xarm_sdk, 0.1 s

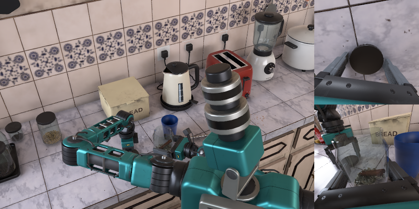R 410 355 58, 17 97 -18, 98 -18 -1, 90. L 343 486 17, 0 0 -100, 90 44 0, 94. Camera -541 2 1060, 74 28 -61, 33 -94 -4
right.set_servo_cartesian([409.7, 355.3, 58.3, -178.3, -79.9, 78.0])
right.set_gripper_position(810)
left.set_servo_cartesian([343.3, 485.8, 16.7, 179.9, 0.2, 116.3])
left.set_gripper_position(847)

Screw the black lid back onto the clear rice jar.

right.set_servo_cartesian([409.9, 355.3, 58.5, -178.5, -79.9, 78.3])
right.set_gripper_position(724)
left.set_servo_cartesian([343.3, 485.7, 14.1, 179.8, 0.2, 116.4])
